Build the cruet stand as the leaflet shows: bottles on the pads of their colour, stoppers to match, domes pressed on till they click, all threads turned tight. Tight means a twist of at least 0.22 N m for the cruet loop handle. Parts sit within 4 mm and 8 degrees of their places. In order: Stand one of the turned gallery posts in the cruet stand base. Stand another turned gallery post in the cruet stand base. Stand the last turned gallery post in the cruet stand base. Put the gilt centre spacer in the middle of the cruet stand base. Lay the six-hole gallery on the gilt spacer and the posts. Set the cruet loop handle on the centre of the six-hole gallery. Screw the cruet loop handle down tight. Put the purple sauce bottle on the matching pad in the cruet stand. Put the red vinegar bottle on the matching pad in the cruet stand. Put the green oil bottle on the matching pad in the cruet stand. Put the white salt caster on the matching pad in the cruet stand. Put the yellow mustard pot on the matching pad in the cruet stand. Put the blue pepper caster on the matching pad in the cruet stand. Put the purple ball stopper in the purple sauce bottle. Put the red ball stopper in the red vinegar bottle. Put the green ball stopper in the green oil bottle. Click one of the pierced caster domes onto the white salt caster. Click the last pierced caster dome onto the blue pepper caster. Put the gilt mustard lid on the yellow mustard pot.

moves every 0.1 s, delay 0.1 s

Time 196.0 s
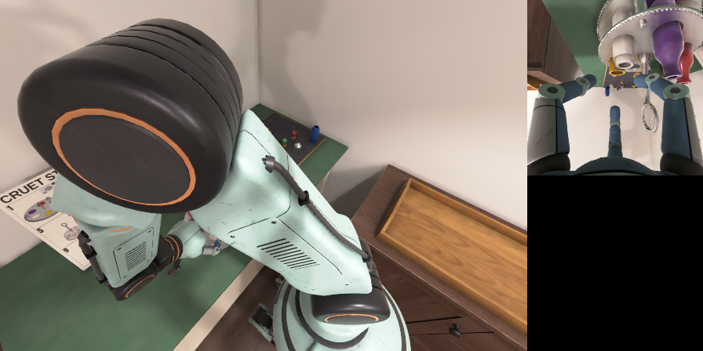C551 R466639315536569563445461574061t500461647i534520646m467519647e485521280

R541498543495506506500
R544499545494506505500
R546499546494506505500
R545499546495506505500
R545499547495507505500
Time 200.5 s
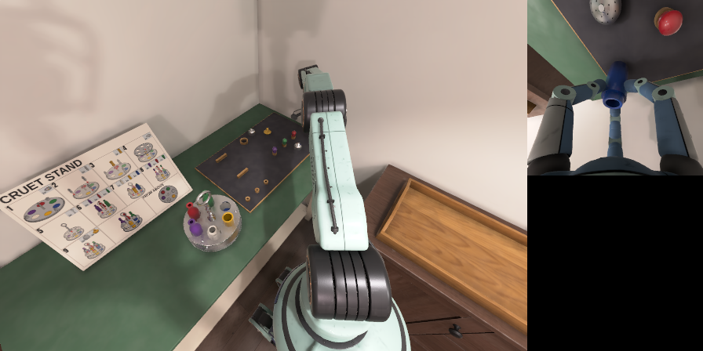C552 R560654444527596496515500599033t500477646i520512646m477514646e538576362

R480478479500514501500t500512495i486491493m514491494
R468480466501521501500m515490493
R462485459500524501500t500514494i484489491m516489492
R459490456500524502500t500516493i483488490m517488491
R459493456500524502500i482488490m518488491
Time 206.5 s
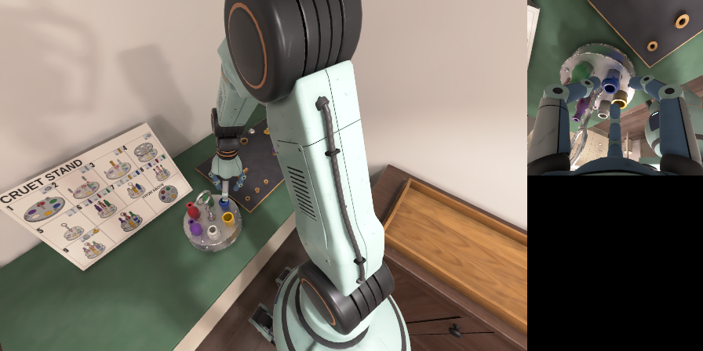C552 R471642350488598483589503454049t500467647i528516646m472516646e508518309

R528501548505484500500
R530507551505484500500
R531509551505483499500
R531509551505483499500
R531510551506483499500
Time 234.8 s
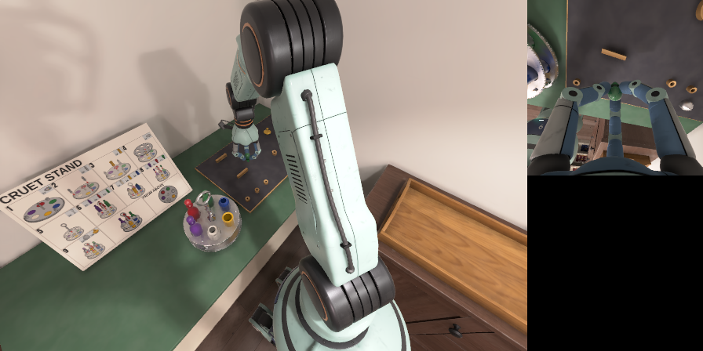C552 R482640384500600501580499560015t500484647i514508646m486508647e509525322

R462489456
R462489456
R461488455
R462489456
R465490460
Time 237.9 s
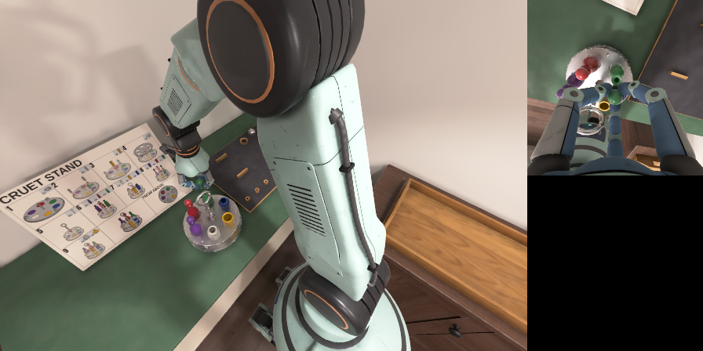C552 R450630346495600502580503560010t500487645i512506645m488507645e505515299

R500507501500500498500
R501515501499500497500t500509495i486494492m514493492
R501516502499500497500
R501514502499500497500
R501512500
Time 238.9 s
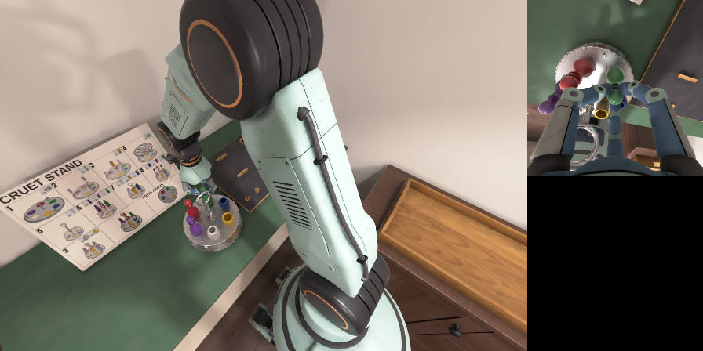C552 R451641346500600500580500560010t500487645i512506645m489506645e499520304

hold
Rt500505498i493497497m507497497
Rt500501500i499500500m500500501
Rt500498500i502501500m498501500
Rt500496499i503502499m496502500
Rt500489500i509506500m490506501
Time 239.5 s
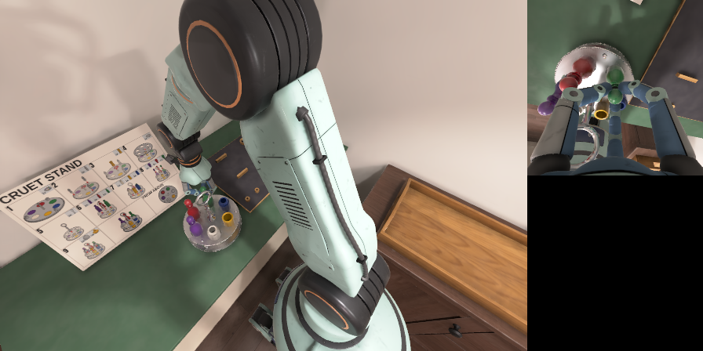C552 R451641346500600500580500560013t500485646i514507646m488507645e499520304

Rt500478501i520512501m477513502
Ri516510501m482511501
R500499500m489506501
Rt500497500
hold
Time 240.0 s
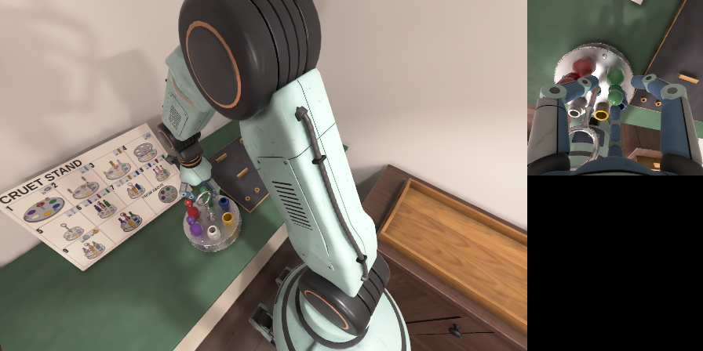C552 R451641346500600500580500560057t500463647i531518646m468518646e499520304

hold
hold
R500494500
R500484500
R501477502500498500500
R502474506500495500500
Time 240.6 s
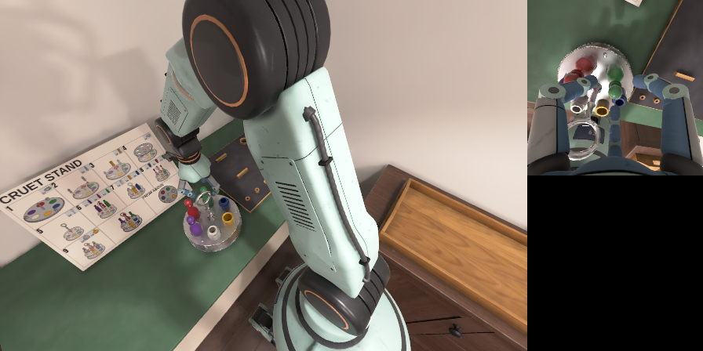C552 R451637346500600500580500560059t500463647i532518646m467519647e500518303

R506480519502489499500
R512491539503479499500
R517502554504473498500
R519510561504471498500
R519514560504472497500
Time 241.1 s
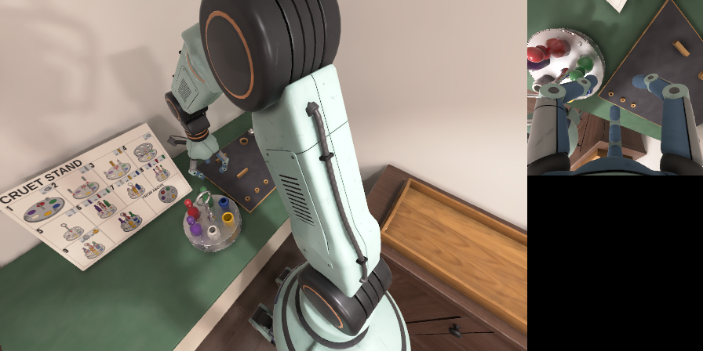C552 R457631365500600505554496584059t500463647i532518646m467519647e503519306

R519515559505472497500
R519516560505472497500
R518515560505472496500
R518515560505472495500
R519516560505472495500
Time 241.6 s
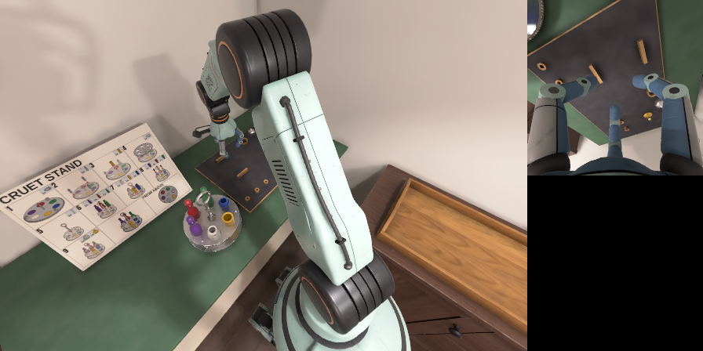C552 R467639398502599513504487599059t500463647i532518646m467519647e501530324

R519516560504472495500
R519516560504472494500
R518516559505473494500
R517516558505473494500
R517517555504475494500
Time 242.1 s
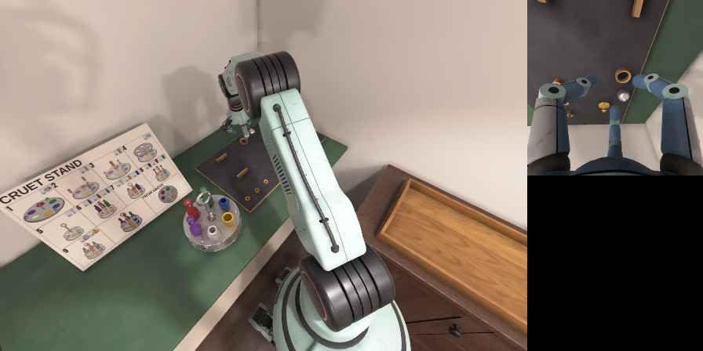C552 R477647432503598521451483586059t500463647i532518646m467519647e503549343

R516519551504476494500
R511520541504480495500
R507521526503486496500
R503516514502492497500
R501510507
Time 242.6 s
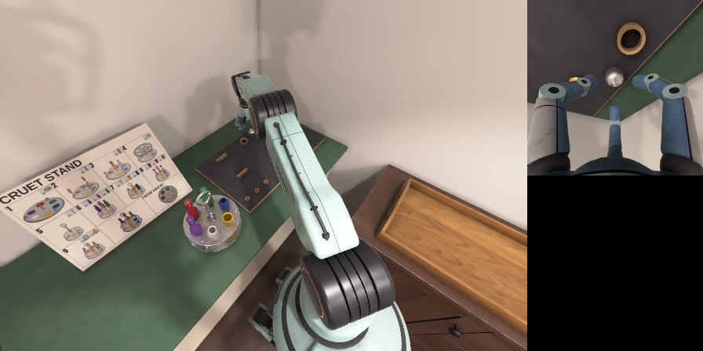C552 R483657453504596527422486562059t500463647i532518646m467519647e506574356

R500504503501499500500
hold
hold
hold
R500510501t500505500i496498501m505498500
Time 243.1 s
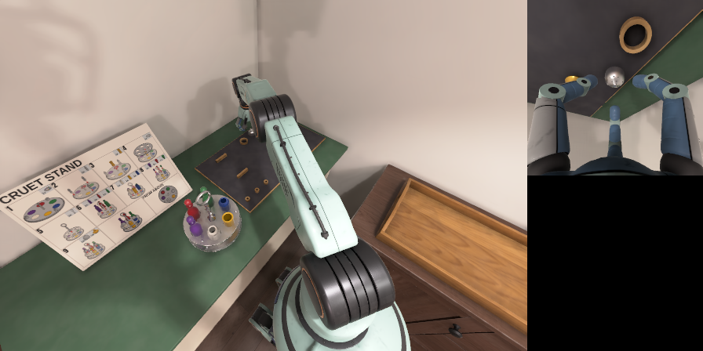C552 R483659455504596528421486560059t500463647i532518646m467519647e506577357

R501520503
R501523505t500505500i496498500m505497500
R501519505t500505500i495497500m505497500
R501511503t500505500i495497500m504497500
Rt500505500m505497500
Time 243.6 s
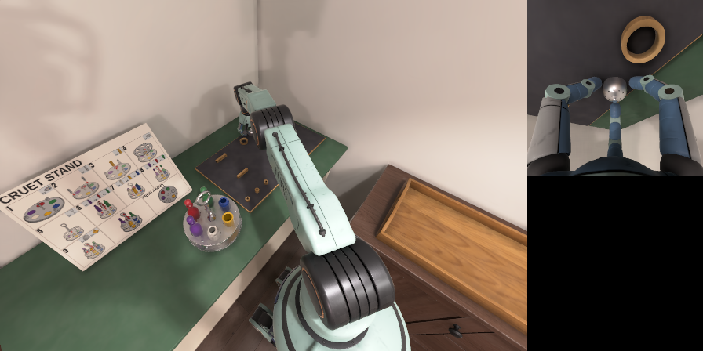C552 R484668457504596527421486560045t500470646i526515646m474515647e506586359

Rt500505500i496497500m505497500
R501503500t500505500i495497500m505497500
Rt500505500m505497500
Rt500501500i495497500m501500500
Rt500499500i495497500
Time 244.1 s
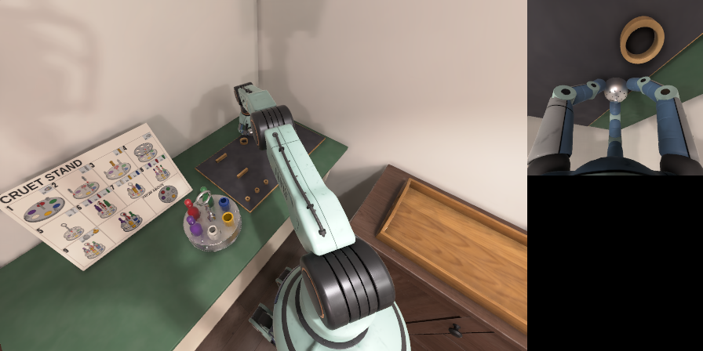C552 R484668457503596528421485560034t500476647i523514647m479512647e507586359

R501501500t500506498i493495497m509495496
R500491497t500518492i480488489m522487488
R499479491t500527486i469481479m533481478
R495470474
R492468456t500523489i472485484m528483482
R490471446t500525487i469484481m530481479
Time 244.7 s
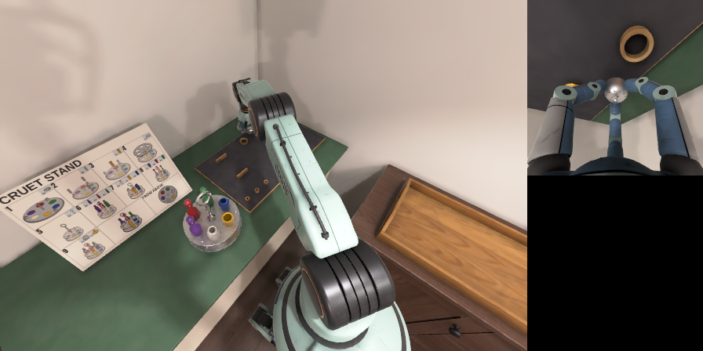C552 R483660451503596528421485560029t500478646i521512646m481511646e505572355

R489474442t500528484i466482477m533480475
R489477442498500500500
R489477442
R489477442t500527485
R489477442
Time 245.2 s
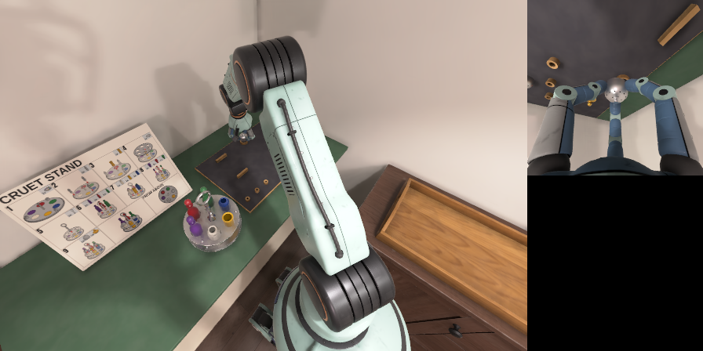C552 R478646420503596528421485560029t500479646i521512646m481511646e503539335

R489478442
R489478442
R489477443498500500500
R489477442
R489477442
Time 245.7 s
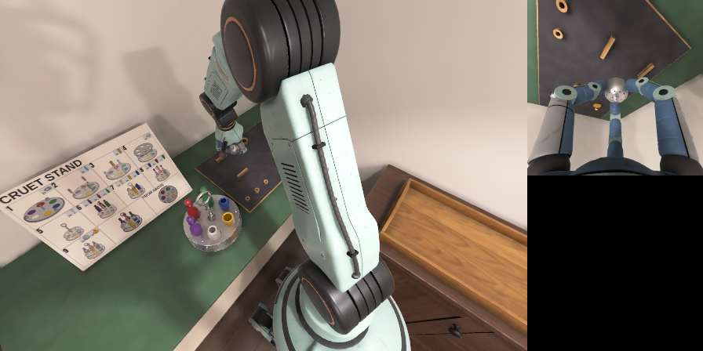C552 R472634388503596527421485560029t500479646i521512646m481511646e506520312

R489477442
R488477441
R488478442498500499500
R488477441
R488477442
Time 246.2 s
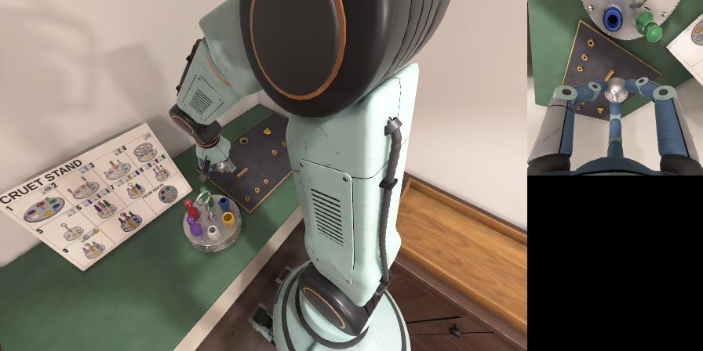C552 R467621355503596527421486560029t500479646i521512646m481511646e515510290

R488480441
R488487441
R489508448
R490530456498500501500
R493547474
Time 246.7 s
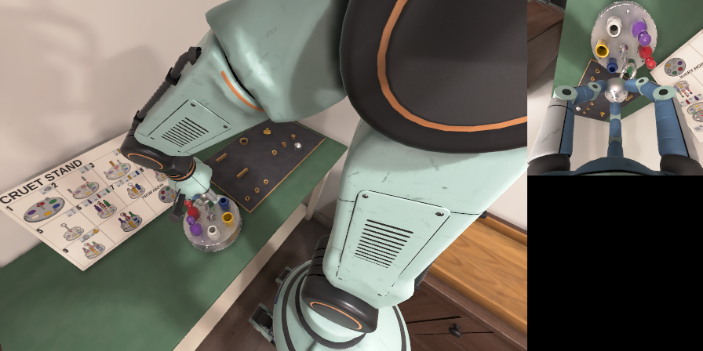C552 R461615324504596526421487560029t500479646i521512646m481511646e525506280

R497553490
R499545497
R499529499499500500500
R500516500
R500507500
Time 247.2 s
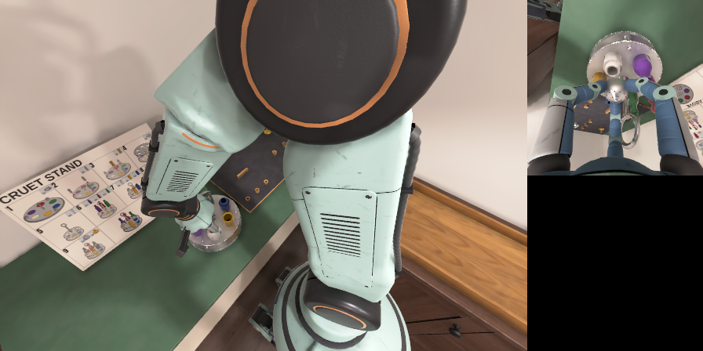C552 R460638316504597525421487560029t500479646i521512646m481511646e510510285

Rt500522489i472486484m528483482
Rt500519491i475488487m525485485
hold
hold
R501505499
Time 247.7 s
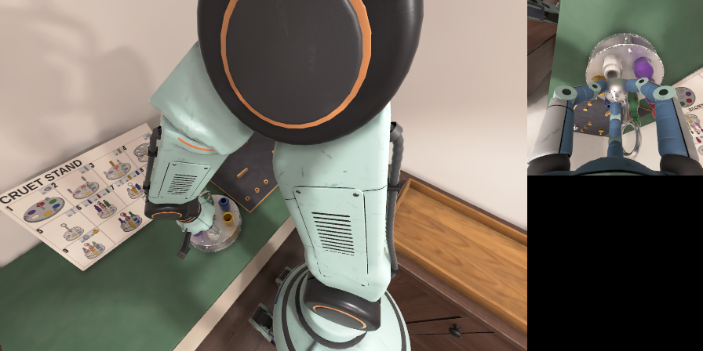C552 R460640316503597524421488560030t500478646i521513646m481512646e509511286

R502511498500500499500
R503512498501500498500
R503511498501500498500
R502509498
R500508499
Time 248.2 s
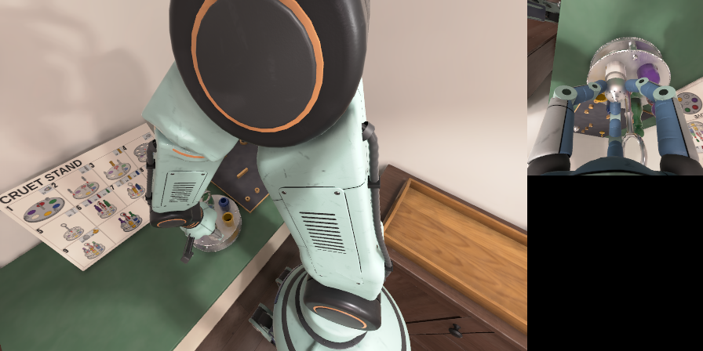C552 R461645315506597525421489560030t500478646i521513646m481512646e504512287

R500507500
R500507500
R500508500m526485484
R499508500
R499510500t500522489i473486484m529483481
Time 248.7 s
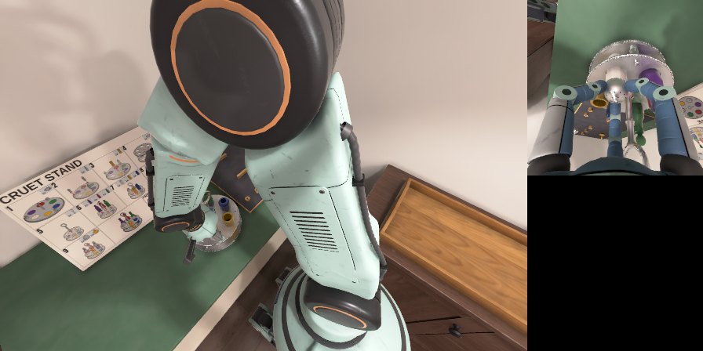C552 R461649315506597526421489560030t500479646i520513646m481512646e501514288

R499511500t500525487i471481481m532481479
R500511500t500527485i469480478m535480476
R500509500
R499505500
R499501500
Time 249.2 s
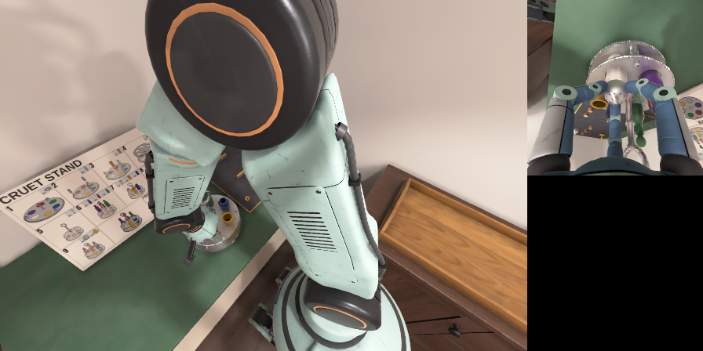C552 R461649315506596526421488560029t500479645i519513645m480512646e500514289

R500497500
R500494500
R500494500
R499496500
Rt500522489i473484483m528483482
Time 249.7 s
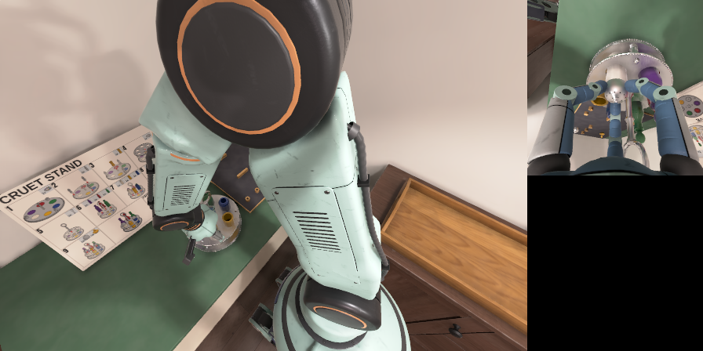C552 R461647315506597526421489560029t500479645i520513645m481512646e502513288

Rt500519491i476486486m525485485
Rt500522489i473485484m528483483
Rt500520490i476487486m525485485
R500500499
R500504499
R500508499
R500506500t500521490i474485485m527484484
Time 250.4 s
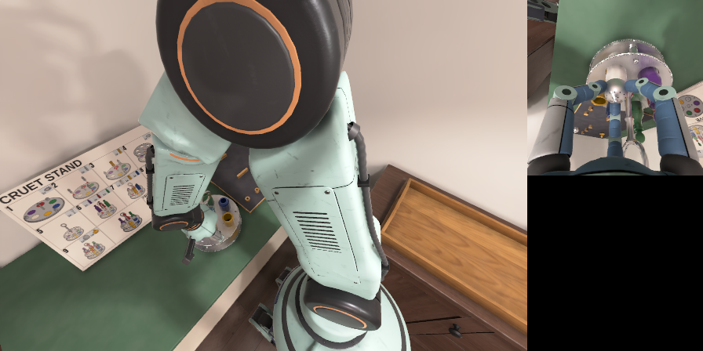C552 R461648315506597526421489560030t500479646i520513646m480511646e501514288

Rt500524488i472483482m530482481
Rt500526486i469482479m533481478
Rt500527484i468481477m534480476
Rt500521490i474485485m527484484
Rt500507497i491494496m510494496
Rt500499500i501500500m499500500
Rt500497500i503501500m498501500
Rt500495500i504502500m496502500
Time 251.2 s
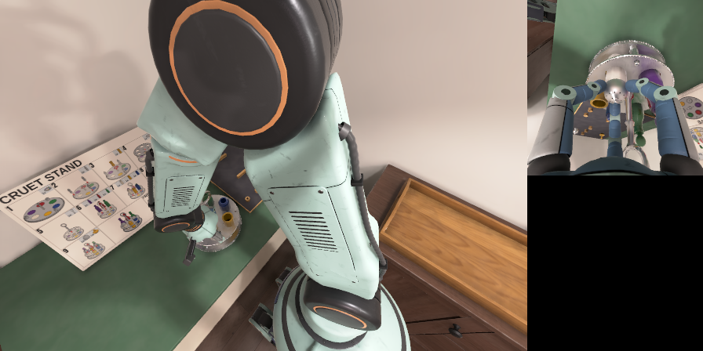C552 R461649315506597526421489560033t500477646i521514646m478512646e501514289

Rt500485500i512506500m489507500
Ri510505501m488508500
Rt500492500m492505500
Ri502501500m498501500
hold
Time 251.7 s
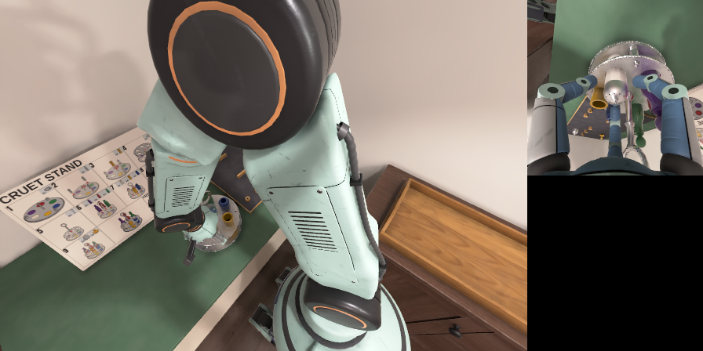C552 R461649315506597525421489560059t500462646i532519646m467519646e500514289

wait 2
R500498499
R499489497
R499480495
R500475496499499500500
R503475502499498499500
R515481520497494499500
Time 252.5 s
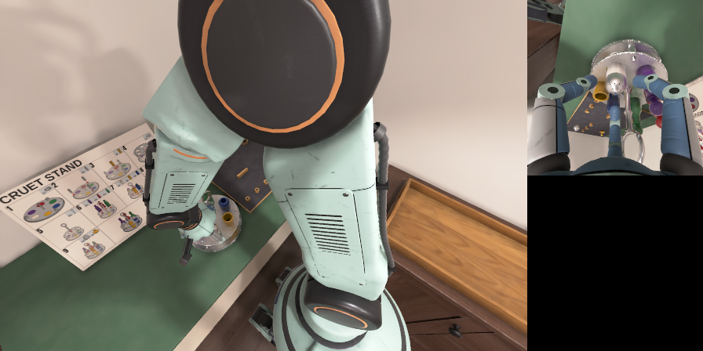C552 R461642314505597525420489560059t500463646i532519646m467519646e507511286

R527490539495490499500
R534498550495488499500
R537505553495487499500
R538509555495486499500
R538509555496487499500
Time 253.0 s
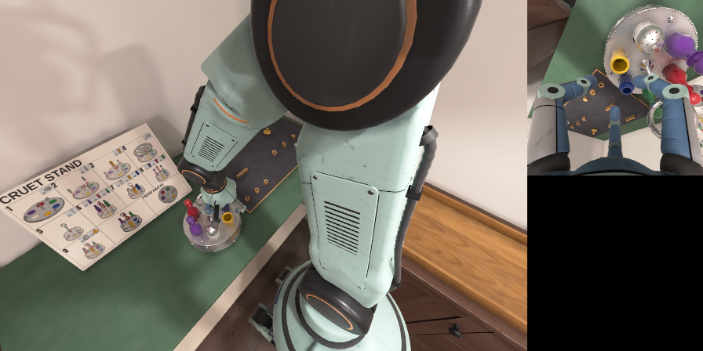C552 R475637334503598517411494545059t500463646i532519646m467519646e516509288

R538509554496487499500
R538510554496487500500
R539510555497487500500
R539510556497487500500
R538510555496487500500
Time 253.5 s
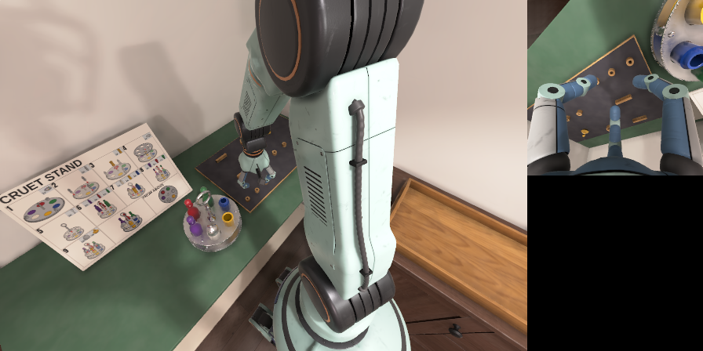C552 R495642363499600509402497522059t500463646i532519646m467519646e515514305

R537511554496487500500
R537510554497487501500
R538510554497487501500
R538510554497487501500
R537511554497487501500
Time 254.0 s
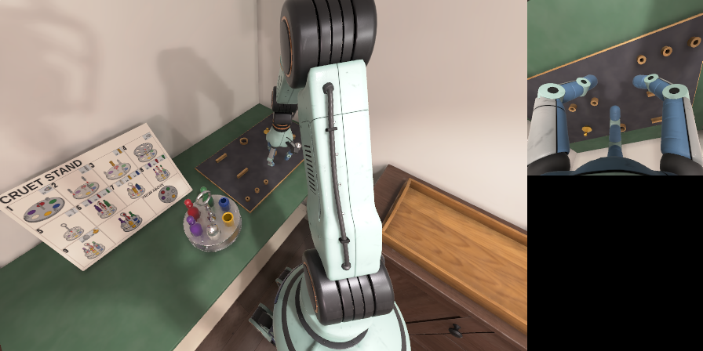C552 R515647394495600500400495497059t500463646i532519646m467519646e521527329

R537511553497487502500
R536511552497488502500
R535513550497488502500
R530516543498489502500
R521518530499492502500
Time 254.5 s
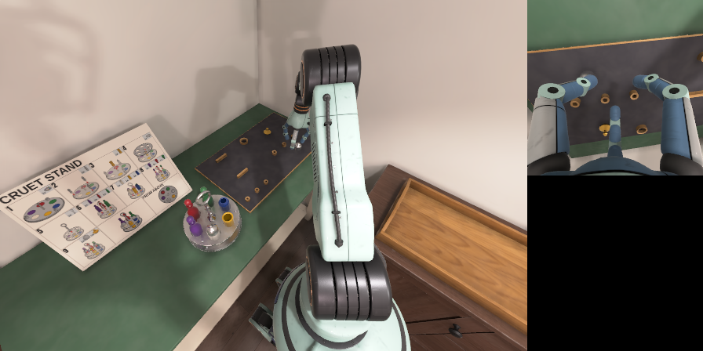C552 R535653423492599491404490473059t500463646i532519646m467519646e533551351

R511518517500494502500
R504512507500497501500
R501506503
R500502502
hold
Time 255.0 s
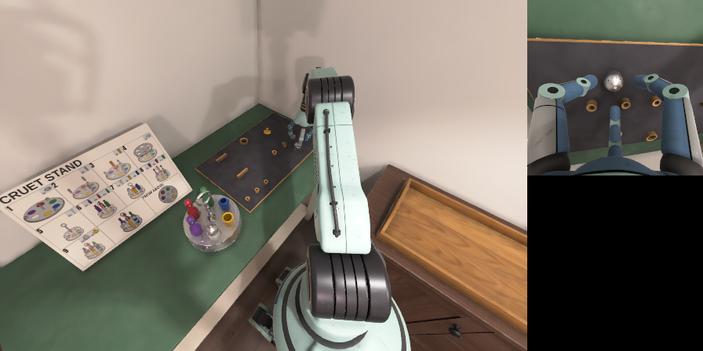C552 R541660432491599489408487464059t500463646i532519646m467519646e538566359

hold
hold
R500508499500499499500t500504500i497497500m504498500
R500517499
R499519500t500504500i497498500m504498500
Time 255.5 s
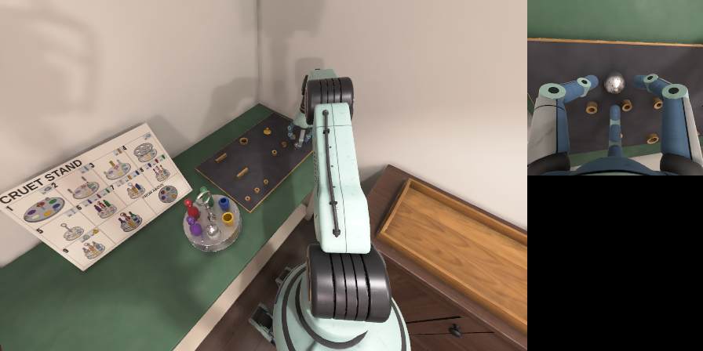C552 R541663432491599489408488463055t500465646i531518646m469518646e538567359

R499516499t500504500i496498500m504498500
R499510499t500504500m504498500
Rt500504500i497498500m504498500
Rt500504500i497498500m504498500
Rt500504500i497498500m504498500
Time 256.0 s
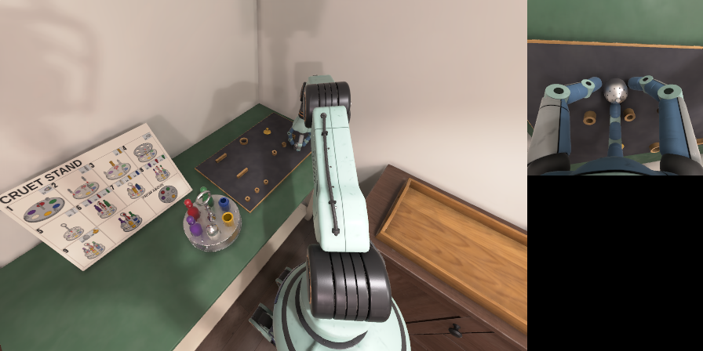C552 R541668432492599489408488463044t500470646i526515646m475515646e538570361

Rt500504500i497498500m504498500
Rt500504500i497498500m504497500
Rt500504500i497498500m504497500
Rt500504500i496498500m499500500
Rt500504500i501501500m499501500
